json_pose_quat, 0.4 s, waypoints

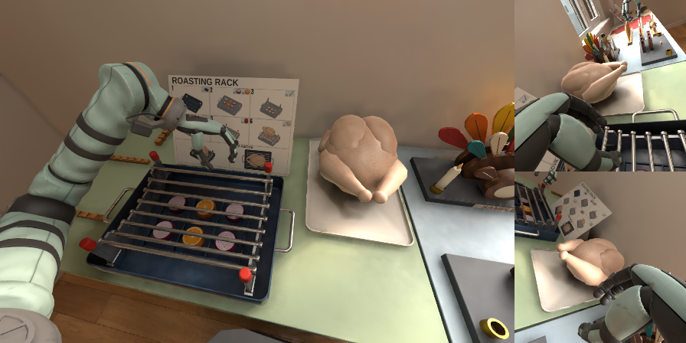R 445 -369 250, -5 19 -98, 77 64 9, 36, tips 12 15 104, 18 64 105, 3 64 105. L 452 197 226, -24 -24 -94, -63 78 -4, 36, tips 13 -15 104, 17 -64 105, 4 -64 105. Base. Head 16 37. Camera 184 21 532, 63 22 -75, 27 -96 -6
{"right": {"position": [0.445, -0.369, 0.250], "rotation": [0.062, -0.418, -0.903, -0.078], "gripper": 0.036, "thumb": [0.012, 0.015, 0.104], "index": [0.018, 0.064, 0.105], "middle": [0.003, 0.064, 0.105]}, "left": {"position": [0.452, 0.197, 0.226], "rotation": [0.154, 0.325, -0.930, 0.076], "gripper": 0.036, "thumb": [0.013, -0.015, 0.104], "index": [0.017, -0.064, 0.105], "middle": [0.004, -0.064, 0.105]}, "base": [0.000, 0.000, 0.000], "head": [0.275, 0.643]}

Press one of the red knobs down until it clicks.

{"right": {"position": [0.445, -0.368, 0.250], "rotation": [0.059, -0.419, -0.903, -0.078], "gripper": 0.035, "middle": [0.003, 0.063, 0.105]}, "left": {"position": [0.452, 0.197, 0.225], "rotation": [0.155, 0.325, -0.930, 0.076], "gripper": 0.035, "index": [0.018, -0.063, 0.105], "middle": [0.003, -0.064, 0.105]}, "base": [0.001, -0.097, 0.050], "head": [0.266, 0.649]}
